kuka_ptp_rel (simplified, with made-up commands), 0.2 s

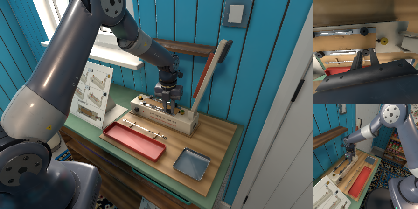R joints 39 55 73 0 52 -19, 469 -331 106, 0 0 -100, -34 -94 0, 24. Torso joints 584. Base. Camera -168 -311 600, 81 4 -59, 1 -100 -6

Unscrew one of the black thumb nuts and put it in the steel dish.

PTP_REL {A1 -0.02, A2 -0.16, A3 0.42, A4 -0.18, A5 -0.69, A6 25.63}
